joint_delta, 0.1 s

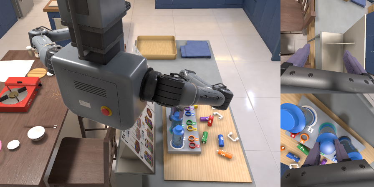R joints 53 34 -79 87 -77 -29 156, 444 -182 186, 0 0 -100, 34 94 0, 41. L joints 76 63 -86 96 -48 -12 -46, 609 327 388, 52 -22 -83, 19 -91 36, 94. Torso joints 666. Base. Camera -638 -470 1304, 68 34 -65, 43 -90 -2

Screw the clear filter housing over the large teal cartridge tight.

R501500500498500501499515 B500500500
